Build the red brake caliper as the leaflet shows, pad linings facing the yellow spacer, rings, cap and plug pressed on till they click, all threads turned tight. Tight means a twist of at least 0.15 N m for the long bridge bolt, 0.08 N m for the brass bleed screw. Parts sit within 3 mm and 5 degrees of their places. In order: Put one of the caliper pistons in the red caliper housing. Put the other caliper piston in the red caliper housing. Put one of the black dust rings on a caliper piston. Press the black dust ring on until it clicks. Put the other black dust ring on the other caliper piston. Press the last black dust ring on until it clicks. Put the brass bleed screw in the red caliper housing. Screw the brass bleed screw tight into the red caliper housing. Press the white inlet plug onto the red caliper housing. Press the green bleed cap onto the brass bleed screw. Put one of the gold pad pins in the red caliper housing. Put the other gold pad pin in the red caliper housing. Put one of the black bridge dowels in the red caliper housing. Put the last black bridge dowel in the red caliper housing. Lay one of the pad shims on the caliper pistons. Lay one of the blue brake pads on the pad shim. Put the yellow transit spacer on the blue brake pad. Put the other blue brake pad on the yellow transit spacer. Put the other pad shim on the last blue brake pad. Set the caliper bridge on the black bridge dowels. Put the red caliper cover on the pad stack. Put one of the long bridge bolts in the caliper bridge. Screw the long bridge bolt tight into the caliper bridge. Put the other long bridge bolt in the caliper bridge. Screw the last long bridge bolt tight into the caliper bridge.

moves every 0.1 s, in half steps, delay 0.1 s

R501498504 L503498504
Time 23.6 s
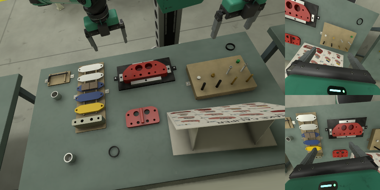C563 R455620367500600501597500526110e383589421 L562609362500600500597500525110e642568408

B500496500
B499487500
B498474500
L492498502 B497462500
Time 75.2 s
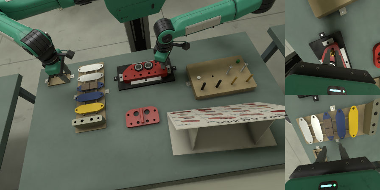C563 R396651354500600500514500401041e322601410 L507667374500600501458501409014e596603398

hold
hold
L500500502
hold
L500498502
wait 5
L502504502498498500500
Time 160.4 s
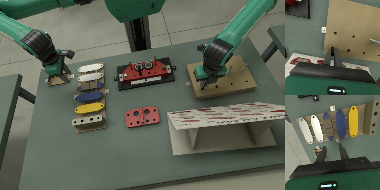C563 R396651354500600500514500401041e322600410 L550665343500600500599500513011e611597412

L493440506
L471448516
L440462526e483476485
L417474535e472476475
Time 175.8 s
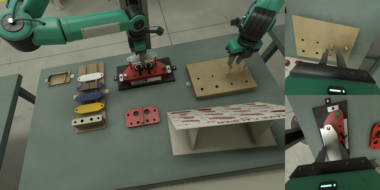C563 R481656380500600500513500401043e395580351 L583657363500600500599500513027e626561435

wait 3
R498502502
R499508504500500502500
R498512502
R498514502
R498516502
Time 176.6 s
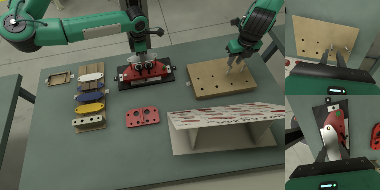C563 R481658380499600500513500401043e396581351 L583657363500600500599500513027e626561435

R496522501
R496534501
R498546500
R498546502
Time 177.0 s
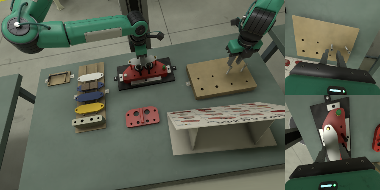C563 R481663380499600500513501401043e396584352 L583657363500600500599500513027e626561435

R498542502
R498528502
R498516502
R498506500
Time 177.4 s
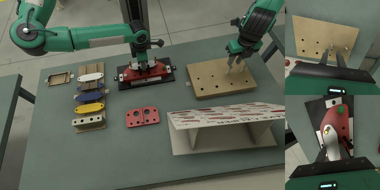C563 R481673381499600500513501401043e397589354 L583657363500600500599500513027e626561435

R498500500
hold
hold
R498500502500500500511
hold
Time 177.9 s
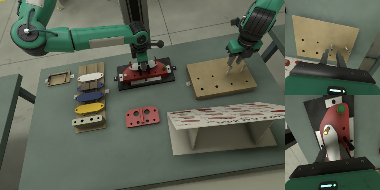C563 R481673380499600500513500401043e397590354 L583657363500600500599500513027e626561435

hold
hold
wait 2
R498482500
R498462500e498476492
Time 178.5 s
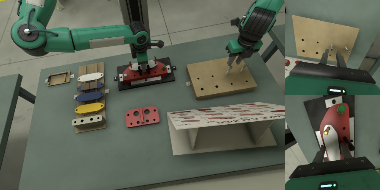C563 R481674380499600500513500401054e397590354 L583657363500600500599500513027e626561435

R498436502e498462488
R498416502e493450485
R496418501
R489430498
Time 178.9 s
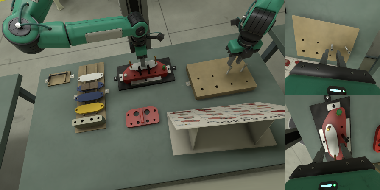C563 R481661380499600500513500401054e396582351 L583657363500600500599500513027e626561435

R466454493
R438476484
R411496475
R396510472 L496496501
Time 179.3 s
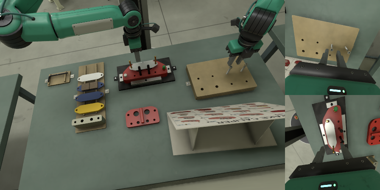C563 R474650378499600500513500401054e388575352 L583657363500600500599500513027e626561435

R390518471
R394524470e394484552
R394528470e401482557
R398530472e410484559
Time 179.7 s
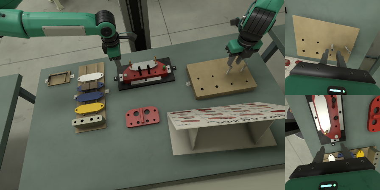C563 R452654372500600501513501401054e364572362 L583657363500600500599500513027e626561435

R396534472e421486561
R396536472498500500500
R400538471
R405540474
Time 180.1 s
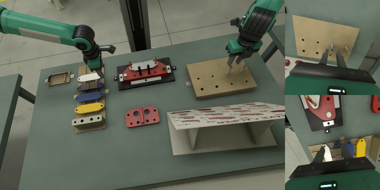C563 R430661365500600500513500401054e345569376 L583657363500600500599500513027e626561435

R416542476500500500500
R431540481
R455532489
R476522495
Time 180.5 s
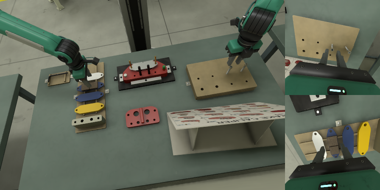C563 R412671360500600500513500401054e336568386 L583657363500600500599500513027e626561435

R491510498
hold
hold
hold
hold
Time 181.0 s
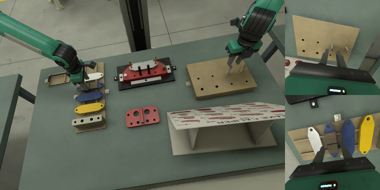C563 R408674359500600500513500401054e335569388 L583657363500600500599500513027e626561435

R503498504
hold
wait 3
R500500502
hold
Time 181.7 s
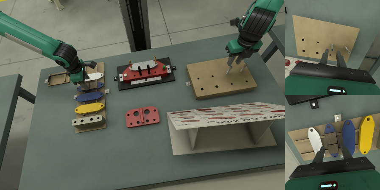C563 R409674359500600500513500401054e335569387 L583657363500600500599500513027e626561435

R500498502
hold
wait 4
R500508502500498500500e504496491
R500518502
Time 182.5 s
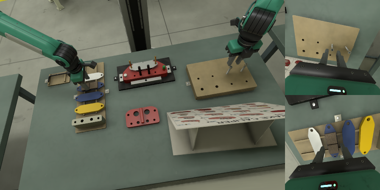C563 R409674359500600500513500401054e335569387 L583657363500600500599500513027e626561435

R500528502
R501534504
R500530502
R500520502
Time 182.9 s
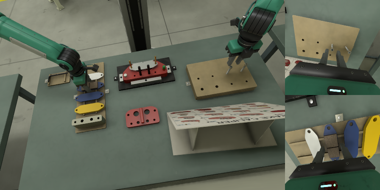C563 R409681359500600500514500401054e337571385 L583657363500600500599500513027e626561435

hold
hold
R500498502
R500500502500500500476
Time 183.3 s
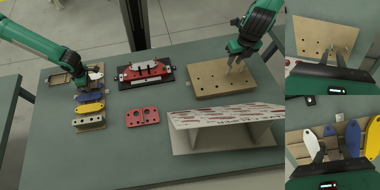C563 R409683359500600500514500401054e338572384 L583657363500600500599500513027e626561435

hold
hold
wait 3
R498484502
R500466502
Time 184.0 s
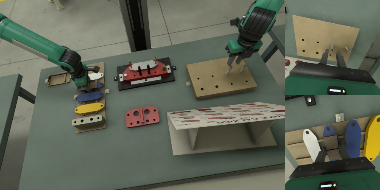C563 R409683359500600500514500401044e338572385 L583657363500600500599500513027e626561435

R507440503
R518420507
R542414514
R566422521e519484472
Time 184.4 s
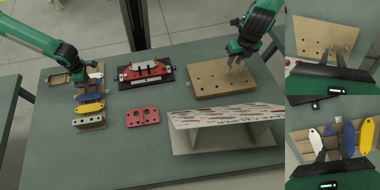C563 R410671360500600500514500401044e335568387 L582657363500600500599500513027e626561435

R585436526e539492449
R593448526e551504441
R596458530e562506434
R598466531500500498500e572508432
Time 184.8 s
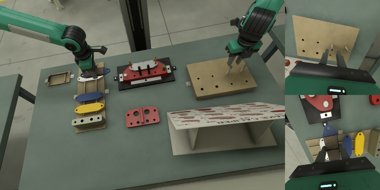C563 R427657364500600500514500401044e342567378 L583657363500600500599500513027e626561435

R600472533e584510430
R600476533
R602480532
R605486534
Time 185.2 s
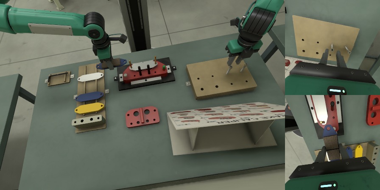C563 R448651371500600500514500401044e360569364 L583657363500600500599500513027e626561435

R603492534
R598500531e610520459
R587508527
R570516523
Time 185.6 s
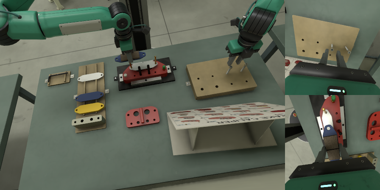C563 R471650377500600500514500401044e384574353 L583657363500600500599500513027e626561435

R542520516
R518518509
R503510504
hold
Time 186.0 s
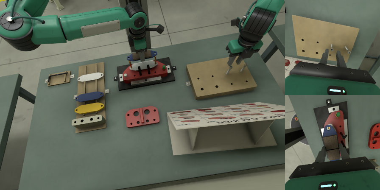C563 R482655381500600500514500401044e396579351 L583657363500600500599500513027e626561435

hold
hold
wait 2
R496498501
R494498499
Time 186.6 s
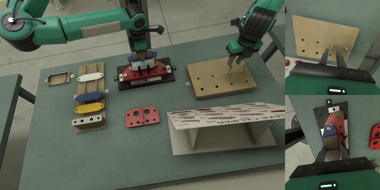C563 R482655381500600500514500401044e396579351 L583657363500600500599500513027e626561435

R496496501
hold
hold
hold
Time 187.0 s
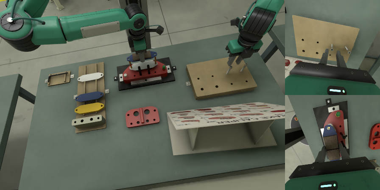C563 R481655381500600500514500401044e396579351 L583657363500600500599500513027e626561435

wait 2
R498502500500502500500
R498508500
R498510502
R498510502500500500500
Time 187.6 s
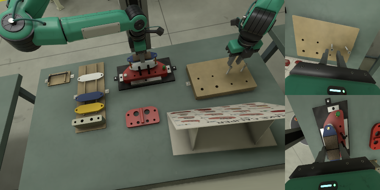C563 R481657380500600500513500401044e396580351 L583657363500600500599500513027e626561435

R498514502
R498518500
R498528500
R498540502
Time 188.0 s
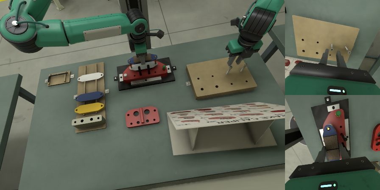C563 R481661380500600500513500401044e396582351 L583657363500600500599500513027e626561435

R498544502
R498540502
R498530500500500500500
R498516500
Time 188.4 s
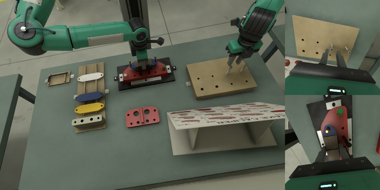C563 R481670380500600500513500401044e397587353 L583657363500600500599500513027e626561435

R498506500
hold
hold
R498500502500500500510
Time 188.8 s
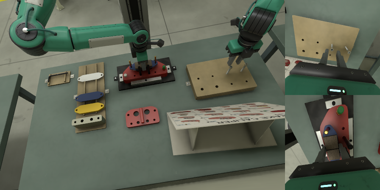C563 R481672380500600501513501401044e397589353 L583657363500600500599500513027e626561435

hold
hold
hold
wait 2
R498484502
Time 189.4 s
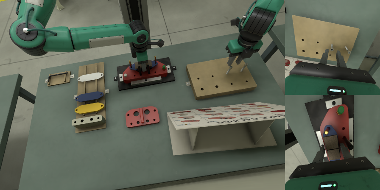C563 R481672380500600501513501401054e397589353 L583657363500600500599500513027e626561435

R498466502e500476492
R498438500
R496420501
R496420501
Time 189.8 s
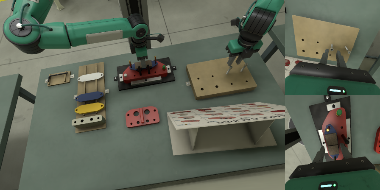C563 R481662380500600501514501401054e397584352 L583657363500600500599500513027e626561435

R489434496
R469452480
R445474462
R426492446
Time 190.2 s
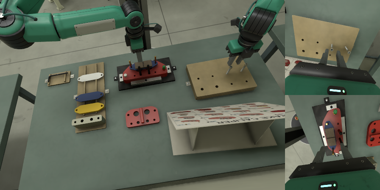C563 R477650377500600500513501401054e392576351 L583657363500600500599500513027e626561435

R414504438e410476528
R411514434e411476532
R414518436
R414522436
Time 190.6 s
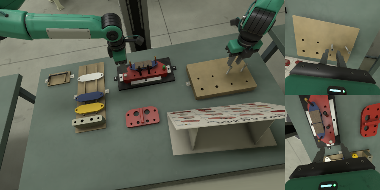C563 R457652362500600501513501401054e368570359 L583657363500600500599500513027e626561435

R414524436
R414528436498500500500
R416530437
R416532439e461490528
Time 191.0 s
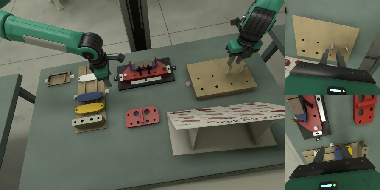C563 R441658349500600500514500401054e357569366 L583657363500600500599500513027e626561435

R418532439e468494525
R420534439e476502521
R421540443e481508518
R430540449e490506510
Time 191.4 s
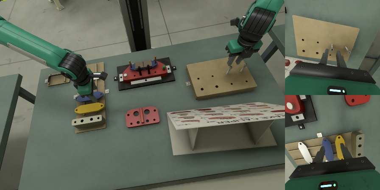C563 R424666335500600500514500401054e349568372 L583657363500600500599500513027e626561435

R445538460e497510505
R464530475
R483522489
R495510497
